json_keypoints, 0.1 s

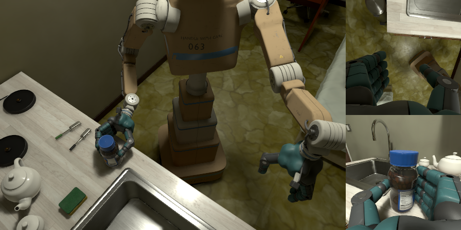R 398 -481 77, 92 -39 -6, -39 -92 1, 68, tips 0 -49 180, 43 45 183, 14 45 183, -14 45 183, -43 45 183. L 696 120 228, 0 -13 -99, -65 -76 9, 91, tips 0 60 180, 43 -57 183, 14 -57 183, -14 -57 183, -43 -57 183. Camera 964 -289 1027, -60 9 -80, 16 99 -1
{"right": {"points": [287.9, -434.3, 84.9, 415.4, -440.6, 76.9, 380.8, -522.0, 78.0], "thumb": [0.0, -48.9, 179.5], "index": [42.7, 45.3, 183.4], "middle": [14.2, 45.4, 183.4], "ring": [-14.2, 45.3, 183.3], "little": [-42.7, 45.3, 183.4]}, "left": {"points": [695.0, 135.2, 346.8, 659.7, 77.9, 233.0, 731.4, 162.0, 222.5], "thumb": [0.0, 60.0, 180.1], "index": [42.7, -56.7, 183.3], "middle": [14.2, -56.7, 183.3], "ring": [-14.2, -56.7, 183.3], "little": [-42.7, -56.7, 183.3]}}

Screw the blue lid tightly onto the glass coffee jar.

{"right": {"points": [287.2, -434.8, 82.5, 414.7, -441.1, 74.4, 380.0, -522.5, 75.5], "thumb": [0.0, -49.9, 179.5], "index": [42.7, 46.3, 183.4], "middle": [14.2, 46.4, 183.4], "ring": [-14.2, 46.3, 183.3], "little": [-42.7, 46.3, 183.3]}, "left": {"points": [694.9, 135.3, 346.8, 659.3, 77.5, 233.1, 731.8, 162.5, 222.5], "thumb": [0.0, 61.3, 180.0], "index": [42.7, -57.1, 183.2], "middle": [14.2, -57.1, 183.2], "ring": [-14.2, -57.2, 183.4], "little": [-42.7, -57.1, 183.2]}}
